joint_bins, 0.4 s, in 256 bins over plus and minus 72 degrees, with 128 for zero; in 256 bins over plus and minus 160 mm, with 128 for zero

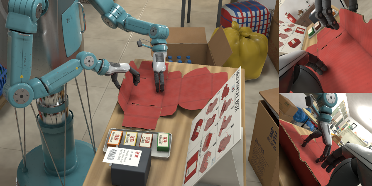R joints -3 25 -38 129 -8 -51 25, 374 -70 66, 32 15 -93, 84 41 35, 47, tips 15 14 125, 21 75 125, 4 75 125. L joints 37 13 -40 81 52 -68 -42, 480 35 18, 1 0 -100, -28 96 -1, 73, tips 16 -3 124, 21 -91 125, 3 -91 126. Torso joints 327. Base. Camera 711 -1530 1020, -16 82 -55, 98 19 0

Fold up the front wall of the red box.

144 110 132 114 127 100 131 78 128 131 128 128 128 128 128 128 128 128 128 128 128 128 128 128 154 128 127 128 128 128 128 129 128 128 128 128 128 128
